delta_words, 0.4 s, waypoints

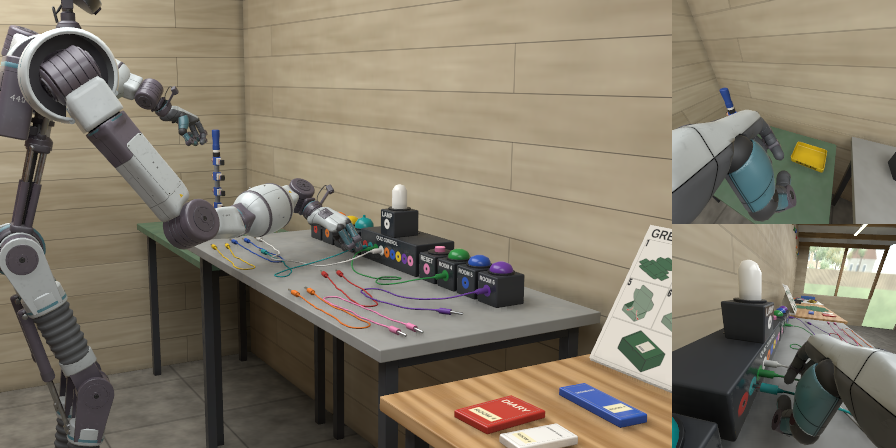R 55 521 2465, 51 86 1, 35 -20 -91, 10, tips 25 36 134, 26 80 135, 8 54 93. L -490 250 3032, 43 88 -18, -39 0 -92, 10, tips 25 -36 133, 26 -80 136, 8 -54 93. Base. Camera 553, 0 17 98, 100 1 0

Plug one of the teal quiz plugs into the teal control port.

R down 1 tipaway 0 close 8t500505500i501493500m500500500 L right 0t500500500i500500500m500500500 B500500500
